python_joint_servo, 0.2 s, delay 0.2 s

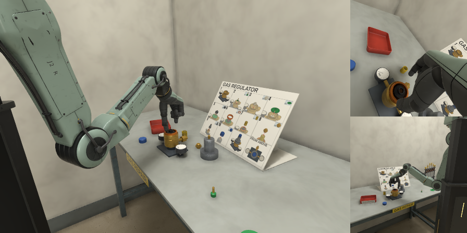R joints -60 6 112 2 -80 -3, 323 469 925, 2 2 -100, 45 89 3, 47, tips 19 11 148, 19 101 150, 8 53 89, -13 49 80. Torso joints 708. Base. Camera 365 -385 1235, -3 95 -31, 100 1 -6
arm.servo_j([-1.045, 0.109, 1.956, 0.031, -1.394, -0.050])
arm.gripper.move(0.047)
arm.move_thumb(0.019, 0.011, 0.148)
arm.move_index(0.019, 0.101, 0.150)
arm.move_middle(0.008, 0.053, 0.089)
arm.move_ring(-0.013, 0.049, 0.080)
torso.move(0.708)
base.move(0.000, 0.000, 0.000)

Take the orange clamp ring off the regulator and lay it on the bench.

arm.servo_j([-1.040, 0.070, 1.923, 0.038, -1.329, -0.054])
arm.move_thumb(0.019, 0.010, 0.148)
arm.move_index(0.019, 0.101, 0.149)
arm.move_middle(0.008, 0.053, 0.090)
